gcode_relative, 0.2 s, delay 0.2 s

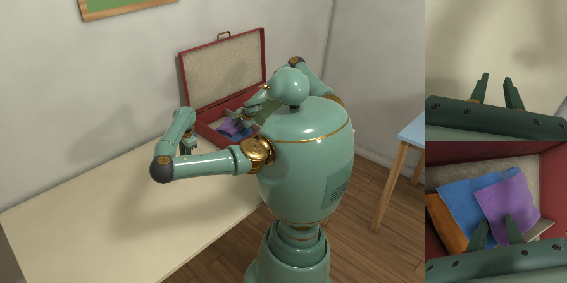R 526 -127 87, 51 -1 -86, 86 0 51, 34. L 415 306 190, 10 1 -99, 99 -2 10, 30. Base. Camera -517 918 1037, 63 -52 -57, -66 -75 -4

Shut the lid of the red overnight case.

T1 G91 G1 X-4.9 Y0.0 Z5.7 A-0.1 B0.7 C0.0 S33.7
